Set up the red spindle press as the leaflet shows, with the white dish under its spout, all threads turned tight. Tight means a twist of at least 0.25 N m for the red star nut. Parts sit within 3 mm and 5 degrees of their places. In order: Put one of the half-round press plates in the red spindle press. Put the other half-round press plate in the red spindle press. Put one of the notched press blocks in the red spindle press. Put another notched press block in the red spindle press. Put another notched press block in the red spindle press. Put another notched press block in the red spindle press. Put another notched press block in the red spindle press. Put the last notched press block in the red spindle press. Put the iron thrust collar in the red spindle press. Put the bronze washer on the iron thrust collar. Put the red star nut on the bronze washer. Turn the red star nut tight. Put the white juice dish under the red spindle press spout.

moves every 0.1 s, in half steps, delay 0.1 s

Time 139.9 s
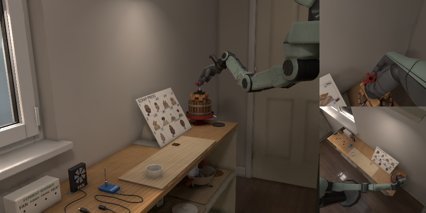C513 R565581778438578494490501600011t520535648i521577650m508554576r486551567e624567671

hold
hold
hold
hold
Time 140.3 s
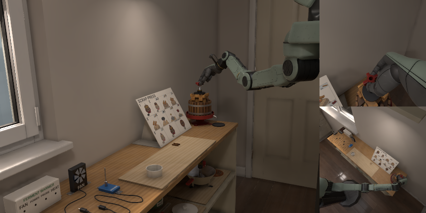C513 R565580779439579495491500600011t520535648i521577650m508554576r486551567e624565672

hold
hold
R500502498
R500506498
R500508500
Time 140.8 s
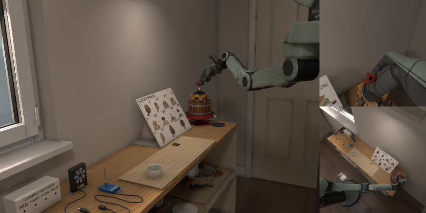C513 R565581779439579495491500600011t520535648i521577650m508554576r486551567e624565672

R498510500
R498512498
R500510498
R502508500
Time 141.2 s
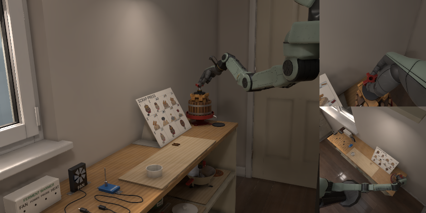C513 R565583779439579495491500600011t520535648i521577650m508554576r486551567e624566672

R500506500500502502500
R500504498500516502500
R499502496500530500500
R499502494500536498500
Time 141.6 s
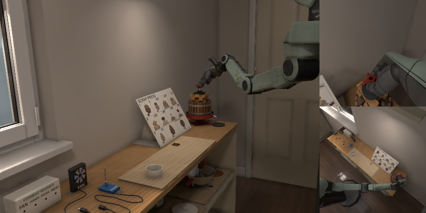C513 R565585779438578500499500600011t520535648i521576650m508554576r486551567e623570670

R499500494500538500500
R497502493500538500500
R497502495500538500500t501512497i502488496
R497502495500538500500t500504499i500496499
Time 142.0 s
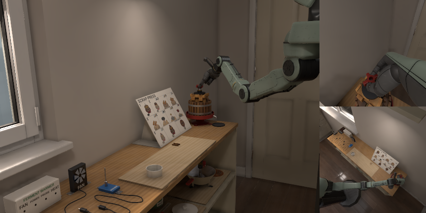C513 R565585778441578519531500595011t519535648i521576650m508554576r486551567e616581664

R497502495500536498500t500499500i500501500
R498500500500522498500
R502500502i500501500
R503500505t501500500
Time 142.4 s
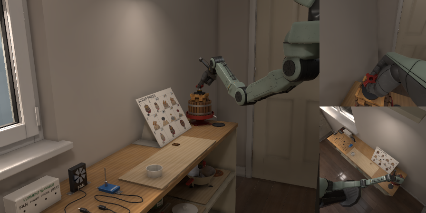C513 R565585778445578529546499589014t518533648i521578650m508554576r486551567e612583662

R503498505t501498500i500503500
R503498507t501495500i499507500m500499504r500499504
R503498507t501491500i499510500m500498508r500498506
R503498507t502488499i499510500m500498509r500499506
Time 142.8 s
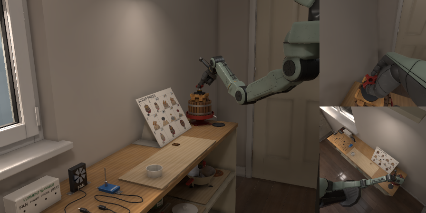C513 R566585779445579529546499589022t518527649i520583650m508553578r487550569e613582662

R503498505t502490499m500500507r500499507
R502500502t500497500m499501505r500499506
Rt499502501i500501500m499501504r500499505
R500500500
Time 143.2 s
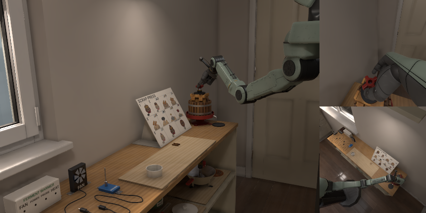C513 R566584780445579529546499589035t520518649i519591650m508552588r487549578e613581663

Rt500502500
Rr500500501
hold
R500500502
R495498505
R488498508
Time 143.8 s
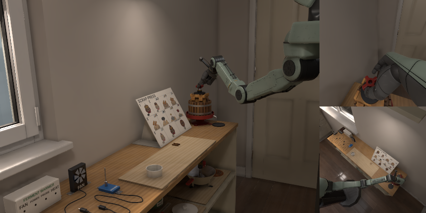C513 R566584781445579529546499589033t519520649i519592650m507552589r487548580e613580663

R482498516t501501500
R481500529
R491500539
R506500544500502500500t502502500
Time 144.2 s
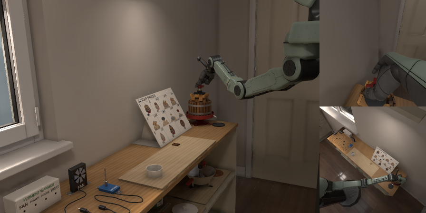C513 R562584785445579529546500589034t518519649i519592650m507552589r487548580e611575665

R528500539t502503500
R546500525t501504500
R554502504t499505500
R551504485t496504500
